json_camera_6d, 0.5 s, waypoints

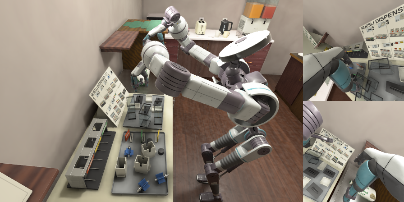R 23 -396 1273, -1 80 60, -100 -5 6, 119, tips 21 -14 152, 30 130 154, 6 130 155. L -67 -89 1103, 16 89 43, 75 -39 53, 43, tips 22 -14 153, 21 -100 155, 9 -54 92. Base. Camera 867, 1 -81 -59
{"right": {"position": [0.023, -0.396, 1.273], "rotation": [-0.082, 0.594, -0.800, -0.997, -0.055, 0.061], "gripper": 0.119, "thumb": [0.021, -0.014, 0.152], "index": [0.030, 0.130, 0.154], "middle": [0.006, 0.130, 0.155]}, "left": {"position": [-0.067, -0.089, 1.103], "rotation": [-0.640, -0.235, 0.731, 0.751, -0.392, 0.532], "gripper": 0.043, "thumb": [0.022, -0.014, 0.153], "index": [0.021, -0.100, 0.155], "middle": [0.009, -0.054, 0.092]}, "base": [0.000, 0.000, 0.000]}

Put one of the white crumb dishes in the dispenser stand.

{"right": {"position": [0.023, -0.396, 1.273], "rotation": [-0.082, 0.594, -0.801, -0.997, -0.055, 0.061], "gripper": 0.119, "thumb": [0.021, -0.014, 0.152], "index": [0.030, 0.130, 0.154], "middle": [0.006, 0.130, 0.155]}, "left": {"position": [-0.017, -0.073, 1.207], "rotation": [-0.870, 0.168, 0.464, 0.296, -0.575, 0.763], "gripper": 0.042, "thumb": [0.022, -0.016, 0.153], "index": [0.022, -0.101, 0.155], "middle": [0.008, -0.054, 0.093]}, "base": [0.000, 0.000, 0.000]}
